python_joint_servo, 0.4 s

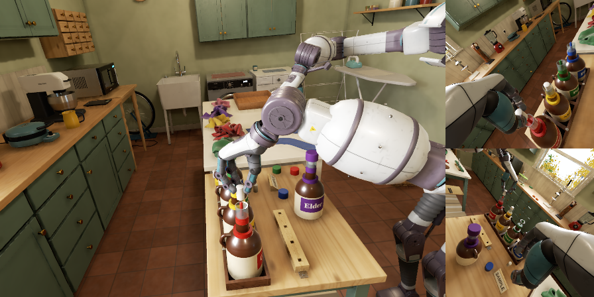R joints 84 63 -76 121 66 -61 30, 620 -200 318, 0 0 -100, 87 50 0, 41, tips 22 27 153, 34 89 155, 9 88 154. L joints 67 31 -38 75 56 -73 -7, 874 227 282, 0 0 -100, -87 50 0, 11, tips 21 -41 153, 34 -71 155, 9 -75 154. Torso joints 554. Camera 925 804 664, -2 -91 -42, -100 6 -8
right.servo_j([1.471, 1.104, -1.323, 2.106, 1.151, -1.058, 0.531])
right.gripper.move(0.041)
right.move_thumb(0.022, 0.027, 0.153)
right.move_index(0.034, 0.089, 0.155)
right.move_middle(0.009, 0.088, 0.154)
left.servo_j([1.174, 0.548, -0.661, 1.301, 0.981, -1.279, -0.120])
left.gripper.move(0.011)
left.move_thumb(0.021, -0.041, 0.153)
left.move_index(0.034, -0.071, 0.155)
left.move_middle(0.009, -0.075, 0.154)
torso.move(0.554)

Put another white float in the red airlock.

left.servo_j([1.137, 0.547, -0.645, 1.290, 0.997, -1.235, -0.138])
left.gripper.move(0.000)
left.move_thumb(0.022, -0.049, 0.152)
left.move_index(0.033, -0.066, 0.154)
left.move_middle(0.009, -0.072, 0.153)
